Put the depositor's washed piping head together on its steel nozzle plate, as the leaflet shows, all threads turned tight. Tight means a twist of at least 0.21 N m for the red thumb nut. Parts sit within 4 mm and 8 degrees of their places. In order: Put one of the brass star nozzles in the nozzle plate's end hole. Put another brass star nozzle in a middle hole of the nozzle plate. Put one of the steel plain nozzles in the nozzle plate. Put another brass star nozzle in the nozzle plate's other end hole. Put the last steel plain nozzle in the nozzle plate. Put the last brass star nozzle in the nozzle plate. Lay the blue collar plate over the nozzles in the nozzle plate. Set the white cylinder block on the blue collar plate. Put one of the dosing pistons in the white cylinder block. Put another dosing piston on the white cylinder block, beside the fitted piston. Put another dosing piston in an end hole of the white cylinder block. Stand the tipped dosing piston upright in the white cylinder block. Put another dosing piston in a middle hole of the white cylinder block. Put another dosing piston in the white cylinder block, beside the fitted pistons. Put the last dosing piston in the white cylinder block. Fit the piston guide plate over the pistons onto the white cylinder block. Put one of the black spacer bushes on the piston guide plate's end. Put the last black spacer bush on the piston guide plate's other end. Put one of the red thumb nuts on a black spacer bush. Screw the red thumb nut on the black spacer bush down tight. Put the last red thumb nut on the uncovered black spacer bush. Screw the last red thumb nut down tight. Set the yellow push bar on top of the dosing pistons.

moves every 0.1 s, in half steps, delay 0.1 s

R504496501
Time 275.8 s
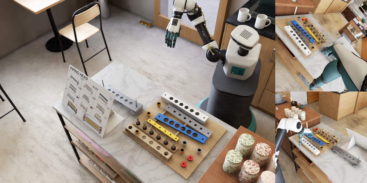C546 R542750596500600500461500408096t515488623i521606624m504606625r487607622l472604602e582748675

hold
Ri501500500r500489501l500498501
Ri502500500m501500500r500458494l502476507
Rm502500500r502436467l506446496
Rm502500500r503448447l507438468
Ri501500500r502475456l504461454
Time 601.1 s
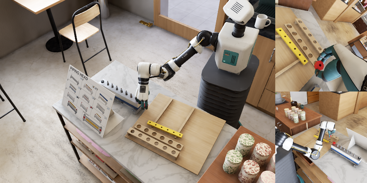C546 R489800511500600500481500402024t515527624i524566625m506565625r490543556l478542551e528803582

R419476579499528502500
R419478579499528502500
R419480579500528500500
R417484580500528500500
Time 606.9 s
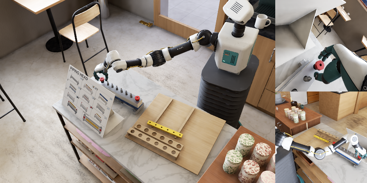C546 R419807575500600500404500529042t514518624i524575625m506576625r490540562l479539558e514784596

R496494503r500500502
R487494505r500500502
R479496497500492500500r500500502
R477496480500476500500
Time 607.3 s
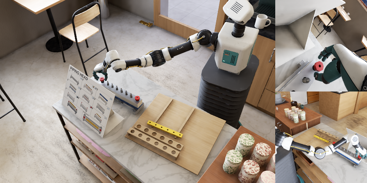C546 R417806576500600500404500529042t514518624i524575625m506576625r490540565l479539559e514783595

R471496473499464502500
R466496483499460502500t503506500
R468496502499460502500t502509500
R476496522501460503500t500511500
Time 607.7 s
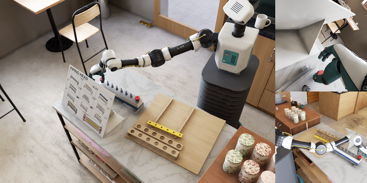C546 R411807572501600499400501508049t516511625i524575625m506576625r490540566l479540559e512775587

R491496536501468503500t497510499
R511496546t493505499
R528498538t491499500
R543498521t492493501
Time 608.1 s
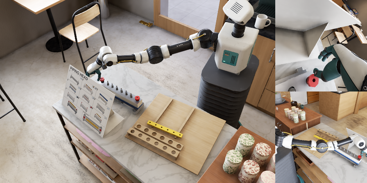C546 R407806576500600500401500487032t520528623i524575625m506576625r490540566l479540559e510771591

R546498496t495490501
R541498475t499488501
R525498463t502489501
R507498459t506492501
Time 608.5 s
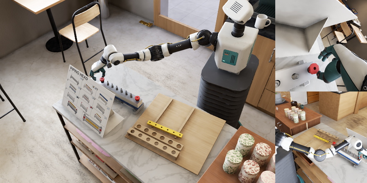C546 R414806578499600500401500487038t507522623i524575625m506576625r490540566l479540559e513780605

R486498464t509497501
R471496477t509502501
R466496497t507507501
R468496516t503510500
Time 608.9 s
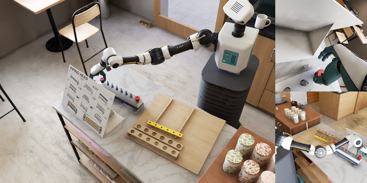C546 R412807570500600500401500487052t515508624i524575625m506576625r490540566l479540559e512778593

R481496531t499512500
R497496543t495511499
R515496547
R532498540t491499500
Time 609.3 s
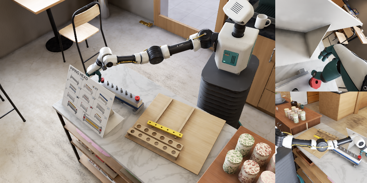C546 R407807573500600499401500487037t524523624i524575625m506576625r490540566l479540559e510769588

R545500517t490492501
R548500492t492487502
R540500473t496486502
R524498460t500487501
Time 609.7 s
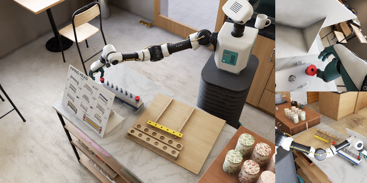C546 R413807579499600500401499487033t511527623i524575625m506576625r490540566l479540559e512779604

R503498457t505491501
R484498465t508497501
R470498479t509502501
R465498499t507508500
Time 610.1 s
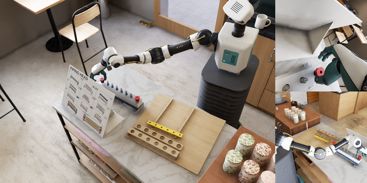C546 R413807572500600500401500487053t510507624i524575625m506576625r490540566l479540559e513780597

R472498517t503513500
R483496534t499515499
R500496547t495513499
R518496549t493507499
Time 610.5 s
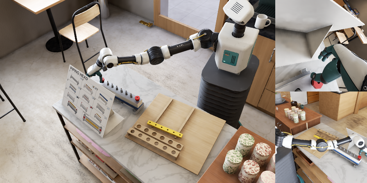C546 R407807572501600499401500487044t524516625i524575625m506575625r490540566l479540559e510769587

R534498535t490499500
R547498514t490492501
R546500487t492487502
R538500467t497485502
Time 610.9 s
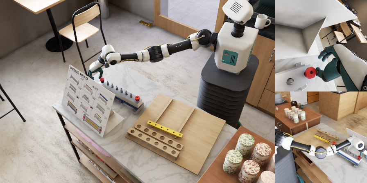C546 R411807579499600500401499487029t514531622i524575625m506575625r490540566l479540559e512778602

R519500460t501487502
R498498459t506491502
R480498468t508497501
R469498481t510504501
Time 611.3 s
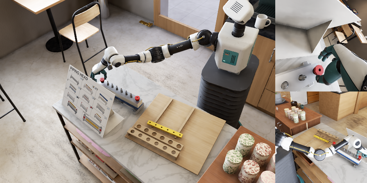C546 R414807573500600500401500487050t507510624i524575625m506576625r490540566l479540559e513781600

R466498501t508510500
R472496522t504514500
R486496538t499515500
R504496546t495512499
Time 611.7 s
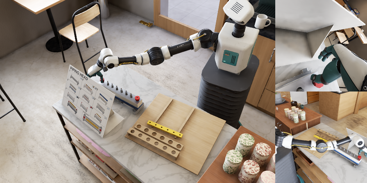C546 R408807571501600499401501487049t523511625i524575625m506576625r490540566l479540559e511770587

R523496545t493506500
R538498532t490498500
R547500509t489491501
R547500485t492486502
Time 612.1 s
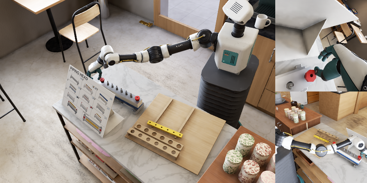C546 R409807579499600500401499487028t519532622i524575625m506575625r490540566l479540559e511776598

R535500466t497484502
R517498455t502486502
R496498458t506492501
R477498469t509498501
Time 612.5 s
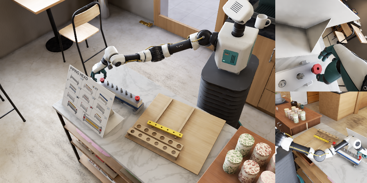C546 R415807575500600500401500487046t506514624i524575625m506575625r490540566l479540559e513781603

R467498486t509504500
R464498505t507510500
R473496523501492503500t503514500
R490496533501476503500t498518500
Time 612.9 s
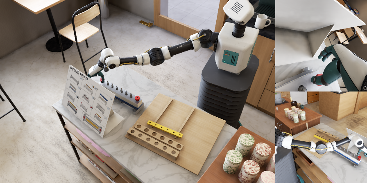C546 R409808570501600499401501487056t520504624i524575625m506576625r490540566l479540559e511772587

R504496542501468503500t495516499
R523496540502466501500t488510499
R537496534502464501500t485502500
R550500511500460500500t487492501
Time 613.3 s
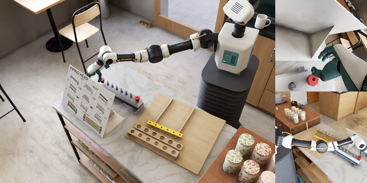C546 R408807575500600499405500469029t525531622i524575625m506575625r490540566l479540559e510771593

R558502495501458498500t488483503
R552500485501458498500t495480503
R537496489500464500500t500483503
R519494498500478500500t504492501
